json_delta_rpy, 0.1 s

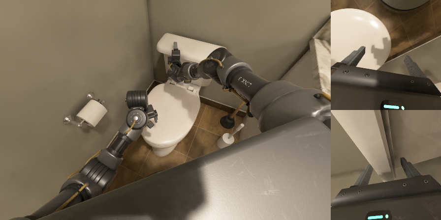R 829 -342 269, 94 -34 0, 0 0 -100, 80. L 456 -33 167, 0 0 -100, 0 100 0, 110. Camera 115 -24 814, 50 -18 -85, -34 -94 0

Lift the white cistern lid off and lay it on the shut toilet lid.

{"right": {"position": {"x": -0.2, "y": -0.1, "z": -0.6}, "grip": 0.36}}
